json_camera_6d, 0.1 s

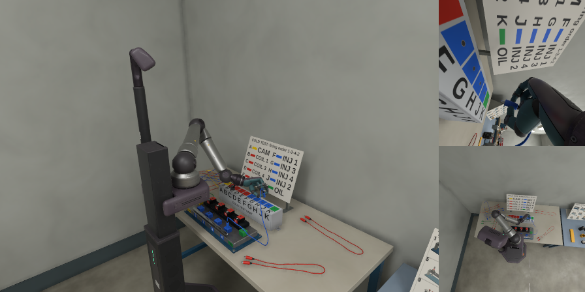R 247 264 1449, 57 66 -49, 82 -42 39, 2, tips 19 33 106, 18 56 109, 7 45 62, -10 43 56, -22 42 51. Base. Camera 903, -4 -95 -32
{"arm": {"position": [0.247, 0.264, 1.449], "rotation": [-0.051, 0.624, 0.780, 0.819, -0.421, 0.390], "gripper": 0.002, "thumb": [0.019, 0.033, 0.106], "index": [0.018, 0.056, 0.109], "middle": [0.007, 0.045, 0.062], "ring": [-0.010, 0.043, 0.056], "little": [-0.022, 0.042, 0.051]}, "base": [0.000, 0.000, 0.000]}

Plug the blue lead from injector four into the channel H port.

{"arm": {"position": [0.236, 0.258, 1.469], "rotation": [-0.201, 0.731, 0.652, 0.739, -0.323, 0.591], "gripper": 0.000, "thumb": [0.018, 0.039, 0.103], "index": [0.021, 0.044, 0.102], "middle": [0.007, 0.046, 0.062], "ring": [-0.010, 0.043, 0.055], "little": [-0.022, 0.042, 0.051]}, "base": [0.000, 0.000, 0.000]}
